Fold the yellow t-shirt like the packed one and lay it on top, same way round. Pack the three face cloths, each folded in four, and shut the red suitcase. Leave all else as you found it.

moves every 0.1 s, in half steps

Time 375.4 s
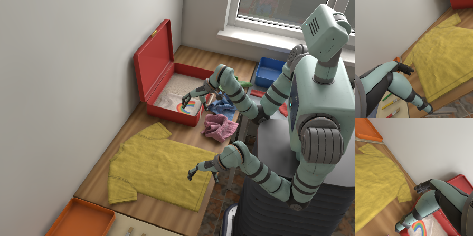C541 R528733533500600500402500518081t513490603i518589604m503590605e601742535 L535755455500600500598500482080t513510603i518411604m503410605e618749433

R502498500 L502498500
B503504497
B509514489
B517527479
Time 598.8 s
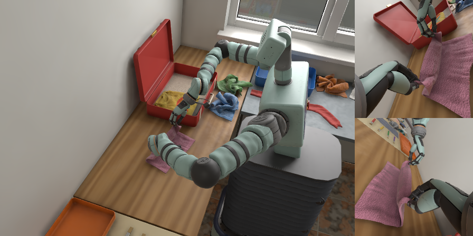C541 R512768544487599492417485446000t513537602i518550605m504550605e566714627 L486769501495599515535516408000t510461602i518455604m505455605e530699417

R544526480491520513500 L531522486514514506500
R542528481492520515500 L533524486516512506500
R540530482491518517500 L533528484518512505500
R537532483489518520500 L530532481521514506500
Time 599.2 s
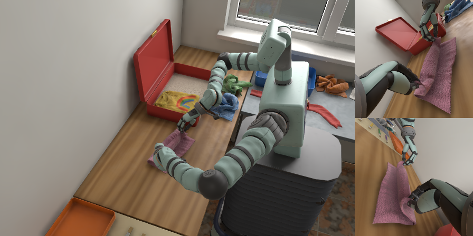C541 R520775540474596488413471460000t513537602i518550605m504550605e572732626 L493775498493596528525529408000t510461602i518455604m505455605e536706411

R529528485493514517500e531568484 L524528482518510505500
R520520490496510514500e523544487 L519520488514506504500
R511510495m500489495 L511512495
R504502501499502502500 L506502498502502501500
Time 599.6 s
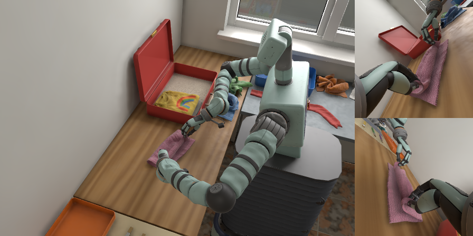C541 R523779537465593487413463467000t513537602i518550605m504551605e577743623 L495779496492593537521538410000t510461602i518455604m505455605e543716407

R501498502
hold
R501494502 L501496502
R493490506501496498500 L494490508496502499500
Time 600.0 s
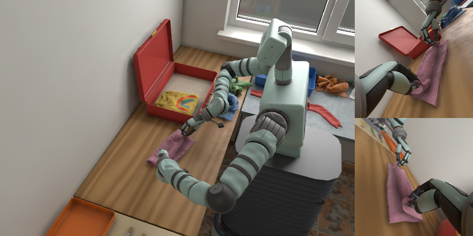C541 R522779538466593487413463467000t513537602i518550605m504551605e577743623 L495779496492593537520537409000t510461602i518455604m505455605e543717407

R483484513504492493500 L483484513489506499500
R471480521506488486500i498480491 L471478521484508496500
R462478526507486481500 L464476527482510495500
R458478527507486483500 L459476529482510497500e447480547
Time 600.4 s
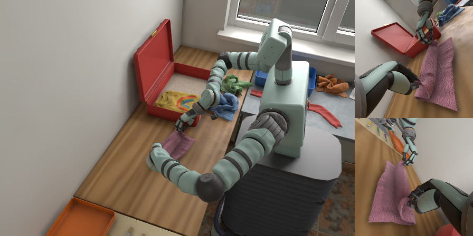C541 R515776542477597489413475457000t513537602i519549605m504551605e572731627 L488776501497597526515526405000t510461602i518455604m505455605e535713413

R456478528507488488500t503524486 L457478530483508499500e452488548
R457482530507488488500 L457482532485508500500e458500548
R459484529505488490500 L461484530487508500500e461504549
R466486525504492493500 L468488526492506500500e469506543
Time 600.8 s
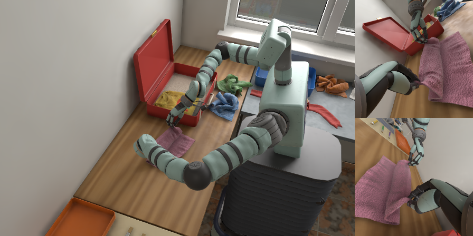C541 R506773549486599492416484449000t514537602i520549605m504550605e567717627 L478773507499599516509516402000t510461602i518455604m505455605e525711423

R476492518503494495500t503525486 L477494520494504500500
R488494510 L488494510
hold
hold
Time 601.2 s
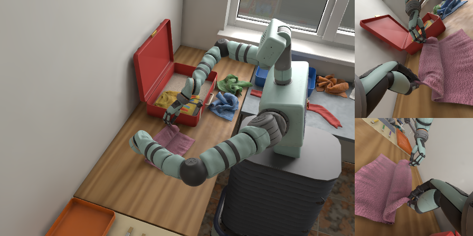C541 R503772550488599492416486447000t514537602i520549605m504550605e566713627 L476772509499599514508514401000t510461602i518455604m505455605e522711427

hold
hold
hold
R502500501
R504500501
